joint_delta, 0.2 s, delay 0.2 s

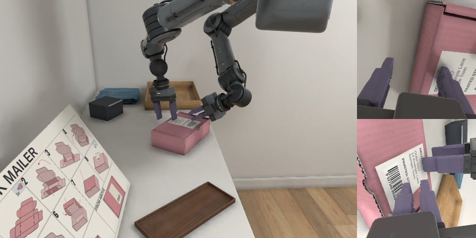R joints 60 6 -137 107 -6 -103 55, 322 -30 105, 85 -5 -53, 53 -3 85, 13. L joints 65 -6 -99 48 -75 -7 51, 444 -31 76, -18 1 -98, -98 6 18, 64. Torso joints 667. Base. Camera -82 937 535, 40 -83 -39, -90 -44 1

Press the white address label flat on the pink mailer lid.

R537522497458496585504500 L493508496515514484508499
